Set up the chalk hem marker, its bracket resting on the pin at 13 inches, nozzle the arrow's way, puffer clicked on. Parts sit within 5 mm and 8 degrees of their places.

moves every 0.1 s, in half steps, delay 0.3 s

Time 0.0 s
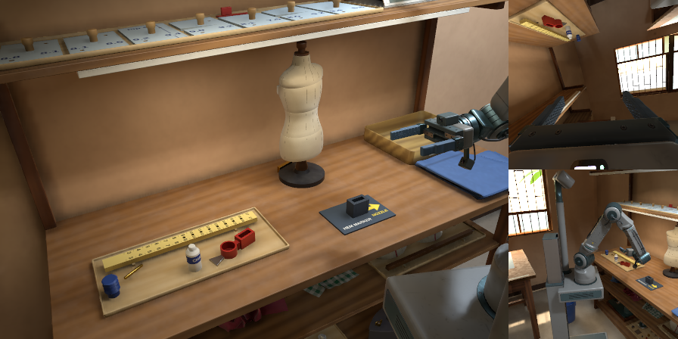C530 R584609462404507474525487404110e644531429

hold
B500500502
B500500508
B500500516
B500500526
B500500534
B500500542
R498500498 B500500548
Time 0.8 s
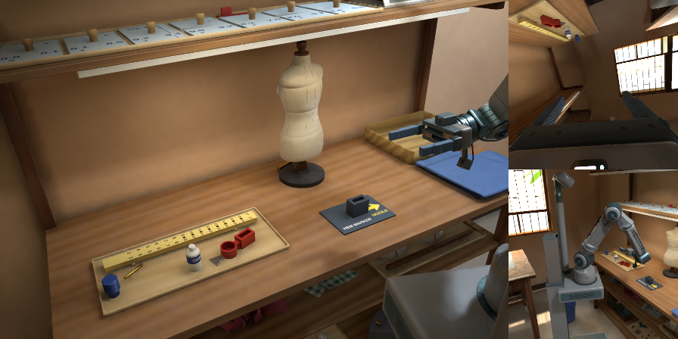C530 R583609462404507473526487404110e643531430

B500500555
B500500561
B500500567
B500500573
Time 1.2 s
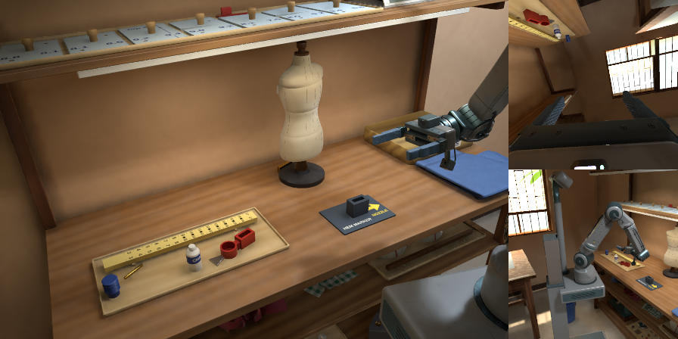C530 R571609456408507460538487409110e633531432

B500500578
B500500582
B500500584
B500500587
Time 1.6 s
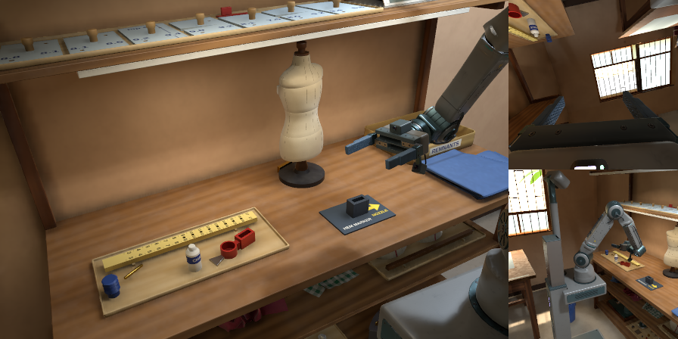C530 R555609445418507443555487418110e620531434

B500500589
B500500590
B500500590
B500500589
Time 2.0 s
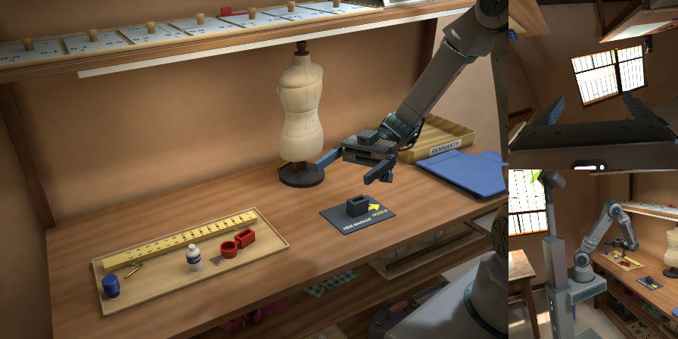C530 R541609429431507428571487431110e609531433

B500500587
B500500585
B500500582
B500500578
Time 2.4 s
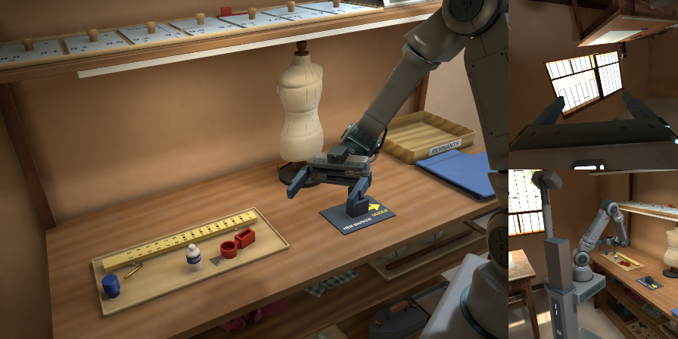C530 R527609404455507411588487454110e589531426

B500500573
B500500567
B500500561
B500500554
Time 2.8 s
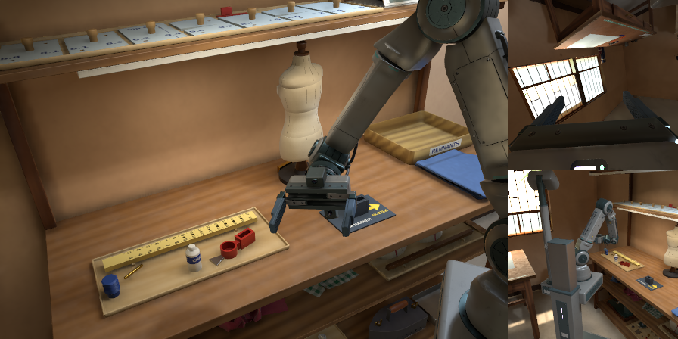C530 R521609385473507404595487473110e580531420

B500500548
B500500541
B500500533
B500500524
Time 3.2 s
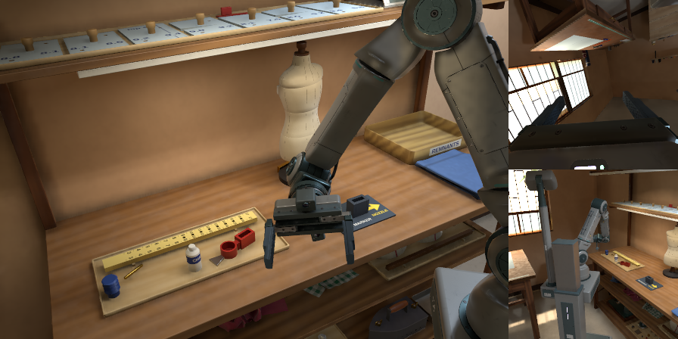C530 R520609367491507401599487490110e571531412

R500500502 B500500516
B500500508
R498500502 B505500502
B517500499
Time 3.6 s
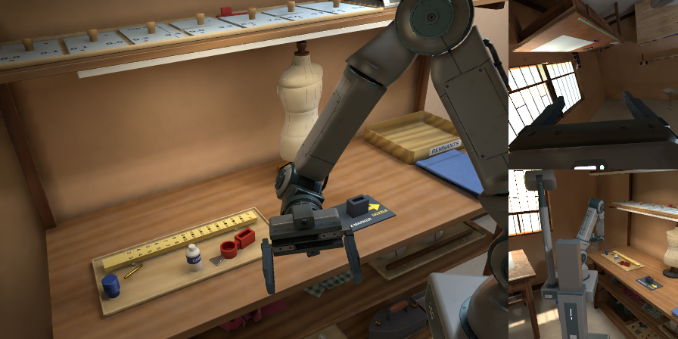C530 R521609357501507400599487500110e567531407

B533500499
B547500500
B557500500
R500500500 B562500500
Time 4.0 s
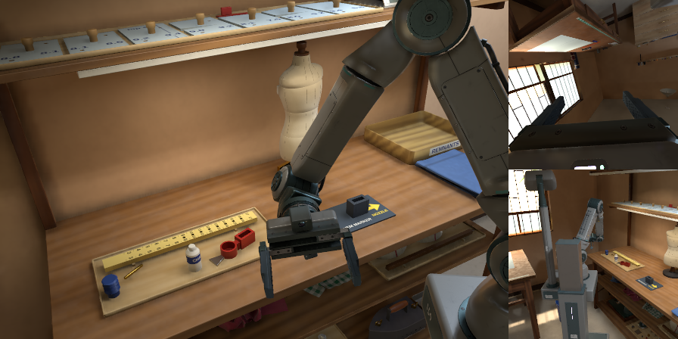C530 R517608356502507400599487501110e561531407

B561500500
B556500500
B546500500
B532500500
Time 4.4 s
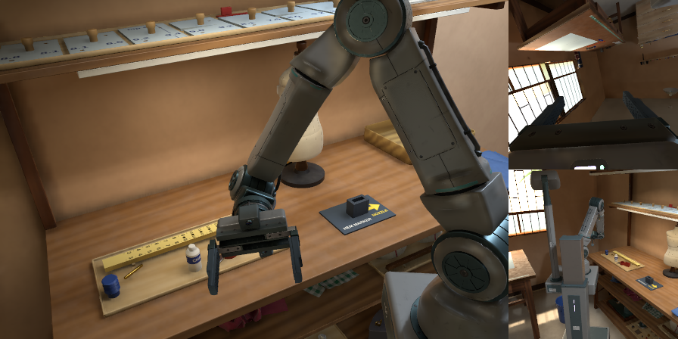C530 R497609359502507400599487501110e543531409

B516500500
hold
hold
hold
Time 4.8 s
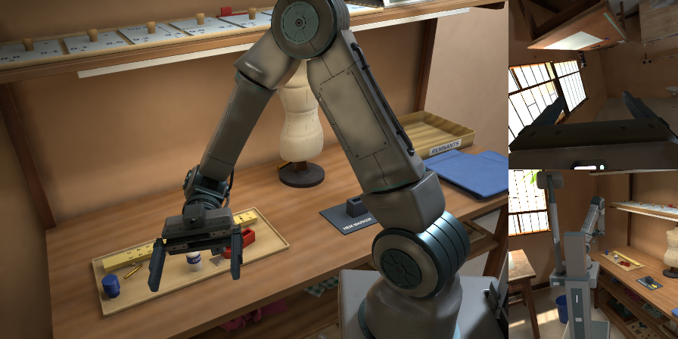C530 R477609362502507400599487501110e524531412

hold
R495508507508502499500
R491516516518504499500
R481528532532508498500
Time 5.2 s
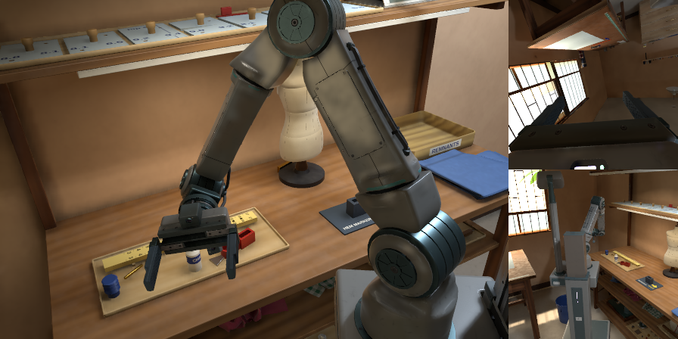C530 R477609362502507400599487501110e523531412

R473538543544512498500
R466548559554516497500
R461556570559520498500
R457560581559522498500
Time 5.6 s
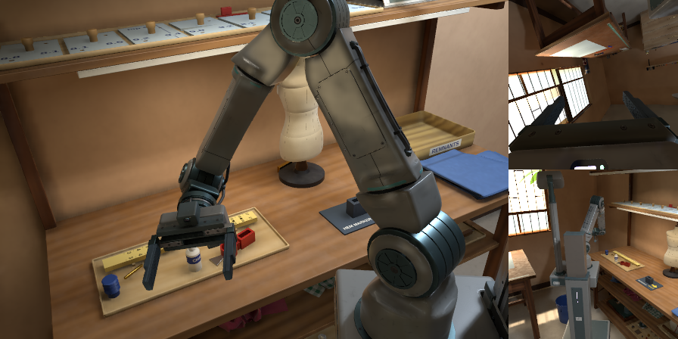C530 R474613366498523403599486495110e525529408

R456560587559526498500
R454558595554528497500
R455558603550530497491
R455560612544532498500
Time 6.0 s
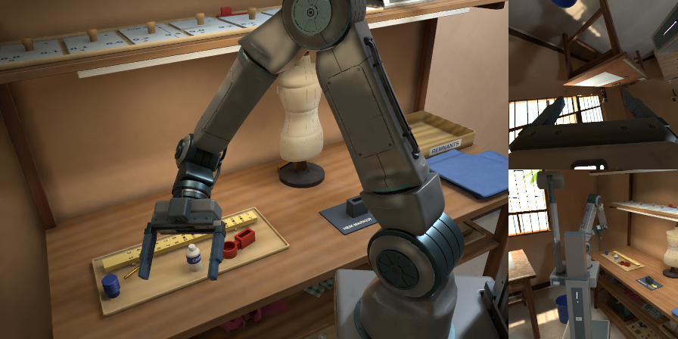C530 R467623379488555417597489479110e528526404

R456560617538534499481
R456560619530534499500
R457560623524532500487
R457560623518532499500
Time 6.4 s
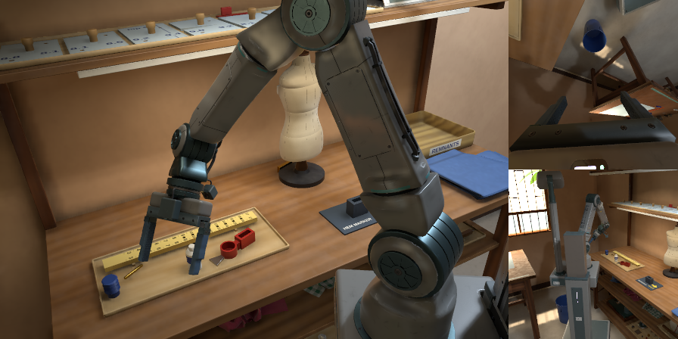C530 R457636403474582449589500455089e525527404

R459558623514532500490
R463560622508532501500
R465560622502532502500e465558567
R467558622497532505500
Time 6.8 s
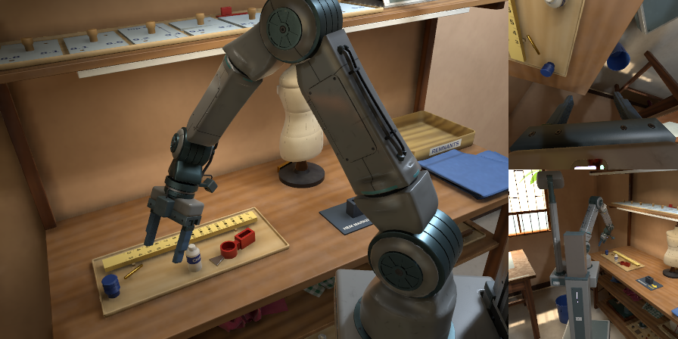C530 R447648428465589470577508436066e517535412

R466556620491530506500
R469556613485526507500
R470556607483524507497
R475552588483520507500
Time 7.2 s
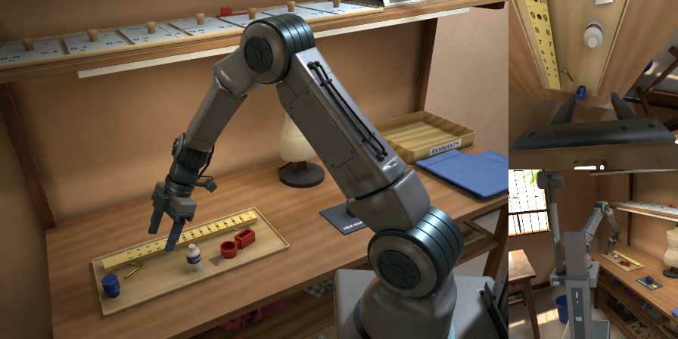C530 R440659452458588479561510421066e510548426

R477546565485516507500
R478538534489510504500
R482530515494504503500
R490516502
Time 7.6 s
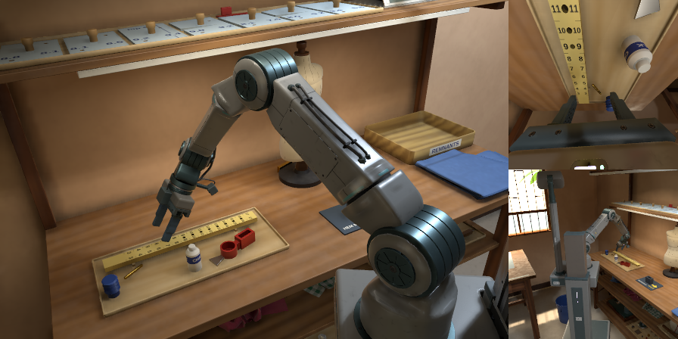C530 R435669471452585477548504413063e507561437

hold
R500500500
hold
R500500498500500500486
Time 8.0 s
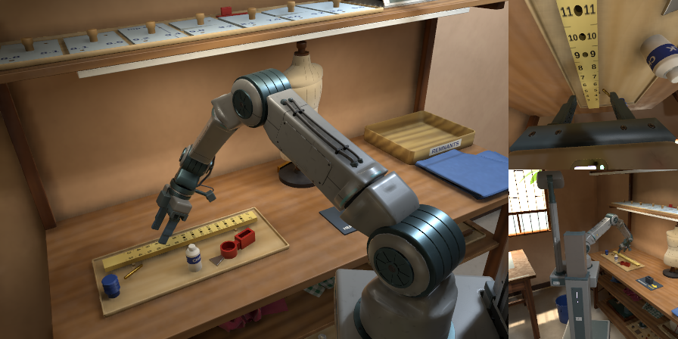C530 R431675476449582474545500411063e505570442

hold
hold
hold
hold
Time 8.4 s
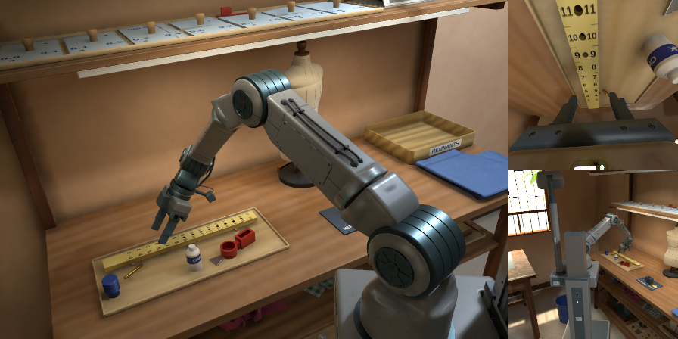C530 R431675476449582474545500411049e505570442

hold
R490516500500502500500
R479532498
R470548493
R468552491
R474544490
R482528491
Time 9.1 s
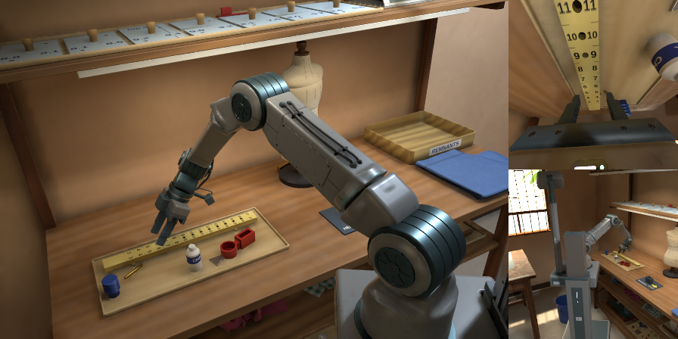C530 R429678476449582475544500410049e503573442

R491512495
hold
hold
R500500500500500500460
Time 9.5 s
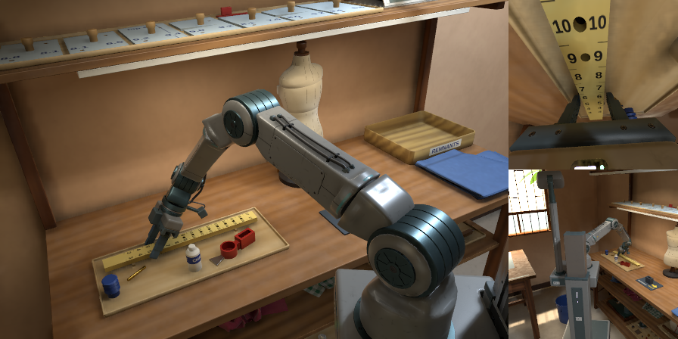C530 R424687474449582475544500410049e499580442

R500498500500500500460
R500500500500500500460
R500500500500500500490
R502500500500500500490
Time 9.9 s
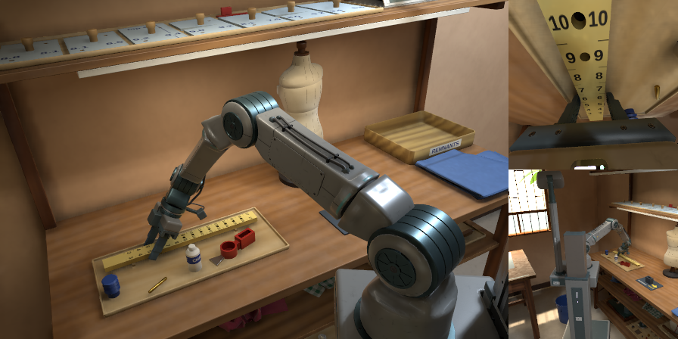C530 R423687474449582475544500410047e499581442

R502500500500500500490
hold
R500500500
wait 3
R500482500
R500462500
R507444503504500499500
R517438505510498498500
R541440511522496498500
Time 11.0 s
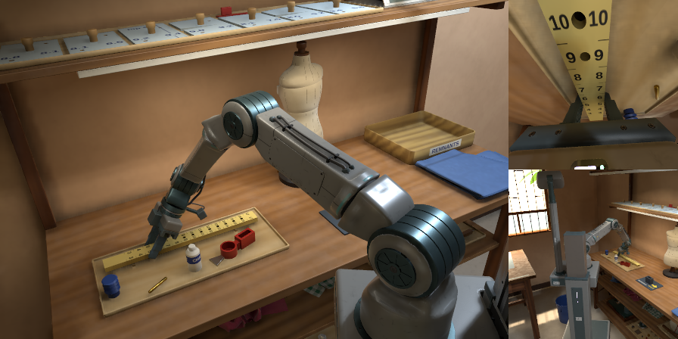C530 R423687474449582475544500410037e499580442

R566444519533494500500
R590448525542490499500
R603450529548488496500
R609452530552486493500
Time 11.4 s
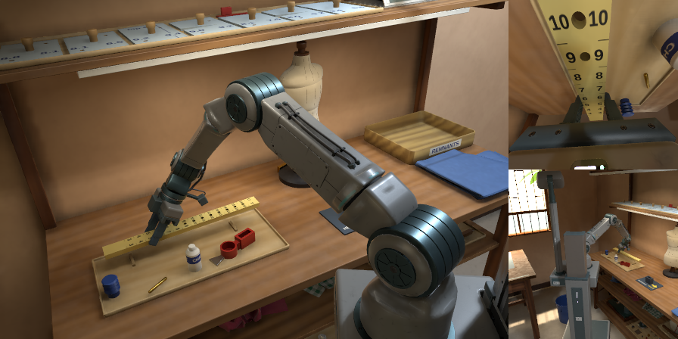C530 R429674475449584483546509411037e505564438

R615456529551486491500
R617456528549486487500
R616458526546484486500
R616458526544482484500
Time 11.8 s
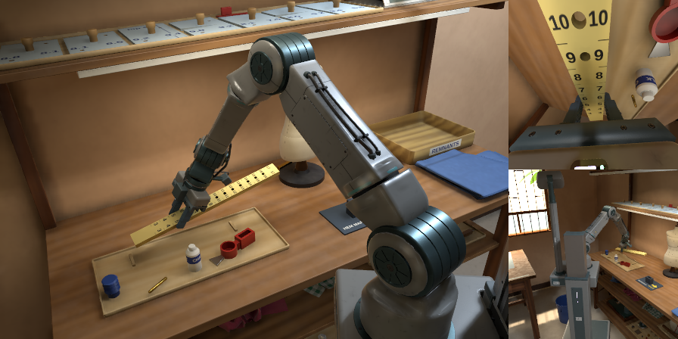C530 R450664481451587508554537424037e521546434

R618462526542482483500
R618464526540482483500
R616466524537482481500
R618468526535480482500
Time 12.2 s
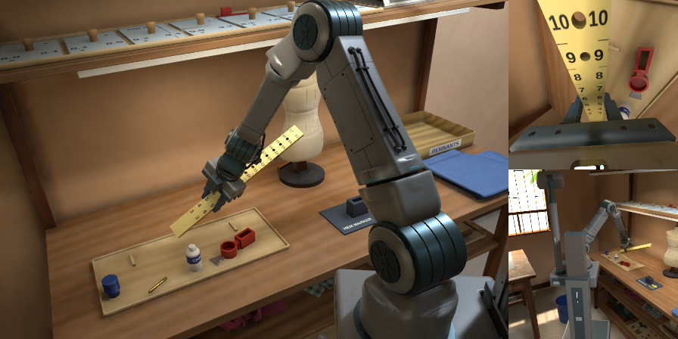C530 R471656486457585529564552443037e536538432

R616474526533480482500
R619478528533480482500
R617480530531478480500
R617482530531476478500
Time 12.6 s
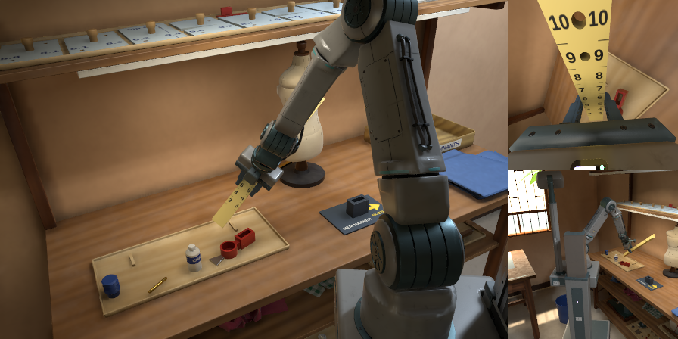C530 R495649491462580546577555468037e556532430

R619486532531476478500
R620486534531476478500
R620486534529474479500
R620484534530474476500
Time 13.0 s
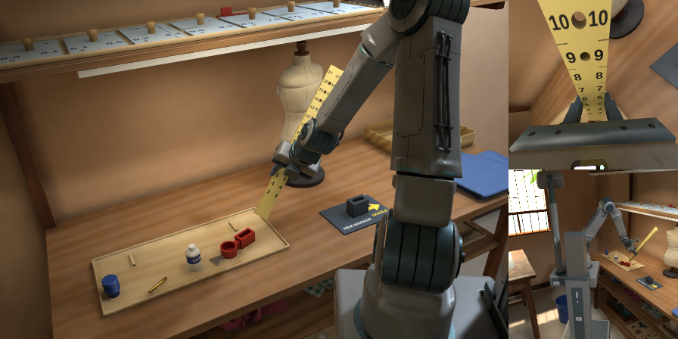C530 R521645497465573558589546497037e579531425

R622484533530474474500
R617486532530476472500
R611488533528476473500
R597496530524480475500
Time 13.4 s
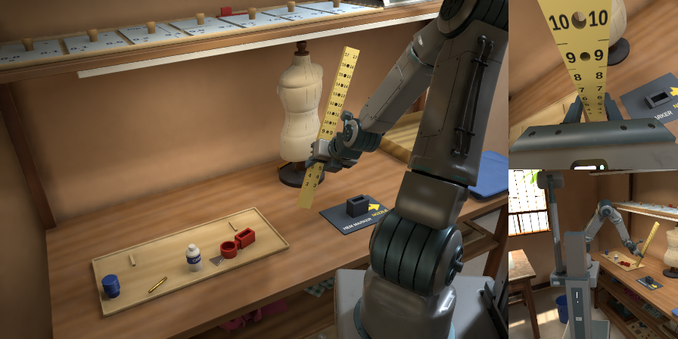C530 R543643503464567565593531519037e593534422

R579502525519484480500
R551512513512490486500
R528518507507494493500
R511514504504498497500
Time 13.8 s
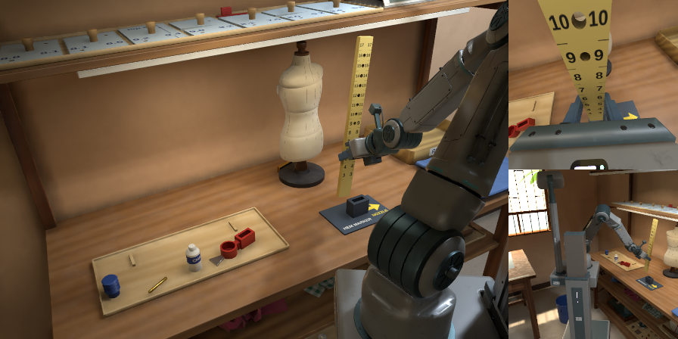C530 R565640510464560572592508539037e610540416

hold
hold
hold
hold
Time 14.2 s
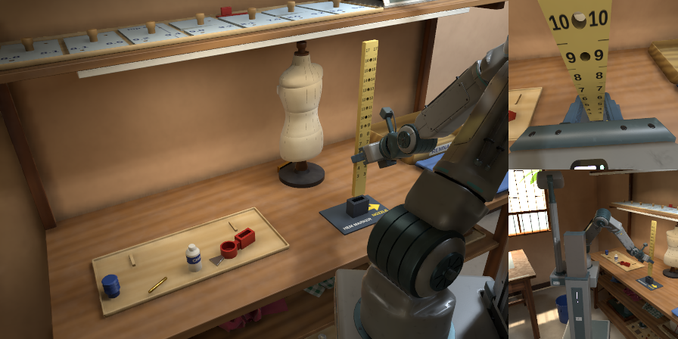C530 R572643512464558573590499544037e617544416

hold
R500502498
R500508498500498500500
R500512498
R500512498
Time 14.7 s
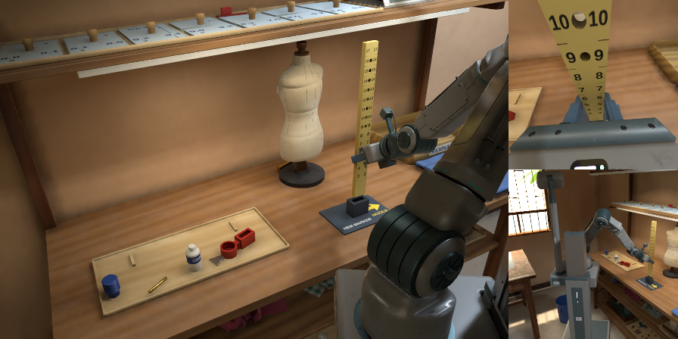C530 R572643512464558573590499544037e616544416

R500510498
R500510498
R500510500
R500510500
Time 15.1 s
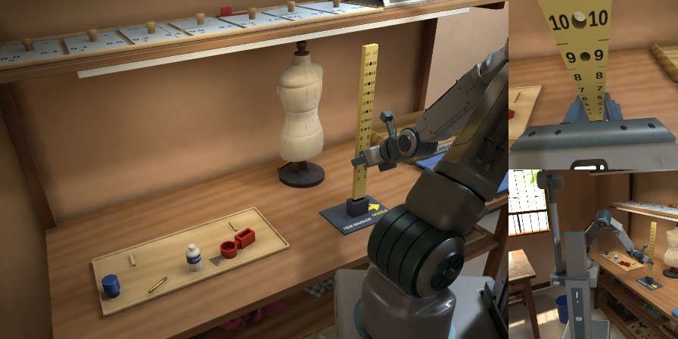C530 R572646512464558573589499545037e617546417

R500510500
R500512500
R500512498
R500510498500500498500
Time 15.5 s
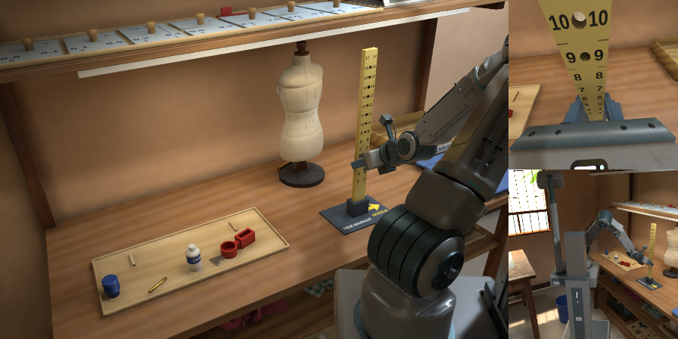C530 R572648512463558573589499545037e617547419

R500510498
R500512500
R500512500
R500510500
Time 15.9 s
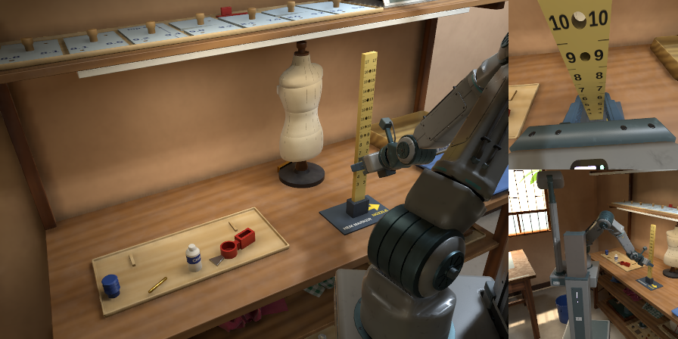C530 R572650512464557573589499545037e617548420

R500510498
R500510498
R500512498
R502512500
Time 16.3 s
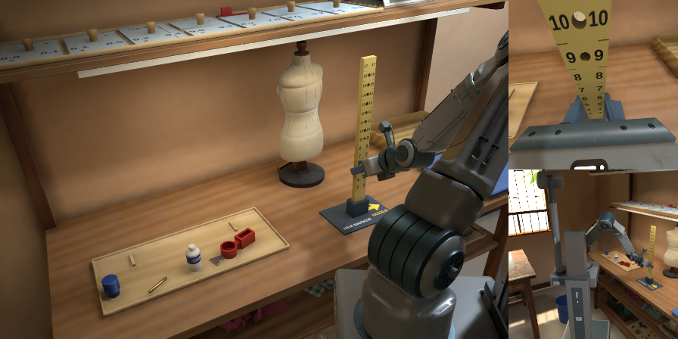C530 R572653512464558573589499545037e617549422

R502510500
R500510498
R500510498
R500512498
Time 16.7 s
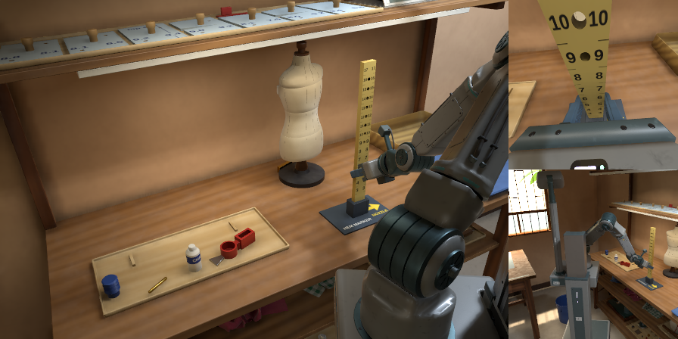C530 R572655512464558573589499545037e617550424

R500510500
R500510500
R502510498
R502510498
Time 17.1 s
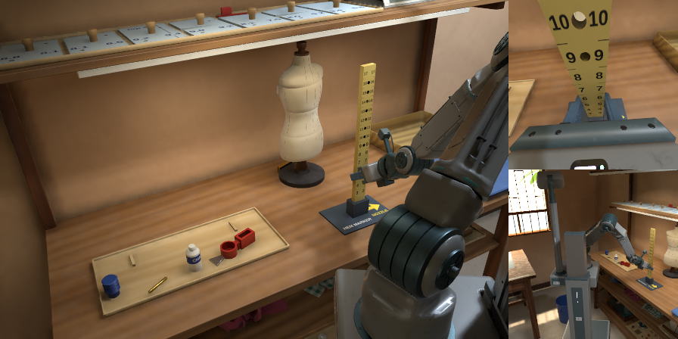C530 R572658512464558573589499545037e618552426

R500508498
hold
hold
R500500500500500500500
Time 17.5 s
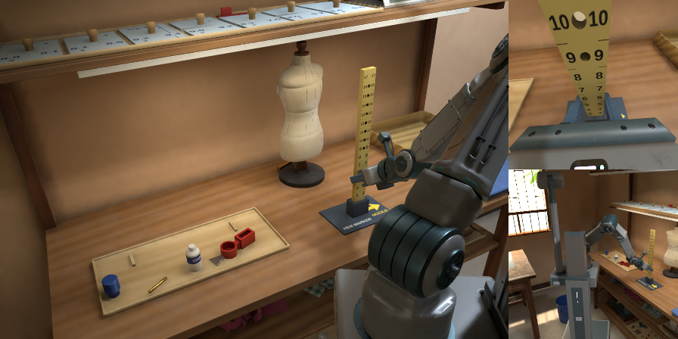C530 R572660512464557574589499545037e618553427

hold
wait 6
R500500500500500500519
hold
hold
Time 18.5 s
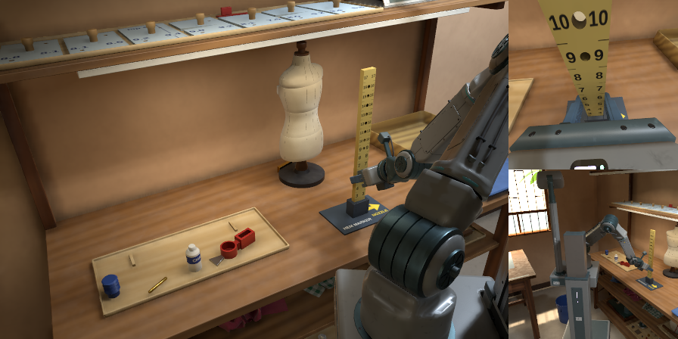C530 R572660512464557574589499545037e618554427

hold
hold
hold
hold
